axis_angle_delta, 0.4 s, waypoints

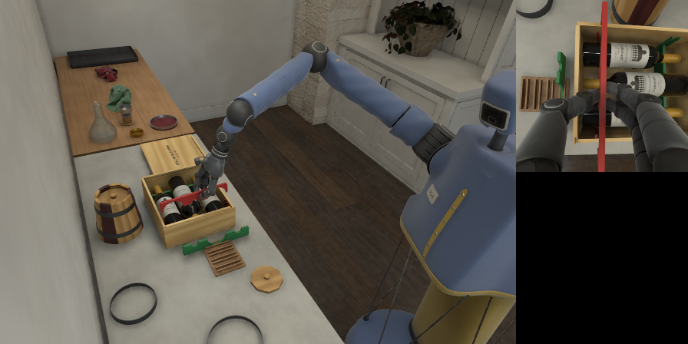R 933 -285 175, 37 8 -93, 32 -95 5, 3, tips 0 -13 176, 15 12 178, -15 12 177. Base. Camera 887 858 1101, -12 -80 -59, -99 11 5

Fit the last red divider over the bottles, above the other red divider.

position: 0.3 0.0 -2.9; rotation: -0.03 -0.93 0.36 1.3; gripper: 0.0; thumb: 0.0 2.2 -1.1; index: 0.0 -1.8 -0.8; middle: 0.0 -1.7 -0.8
base: 0.0 0.0 0.0
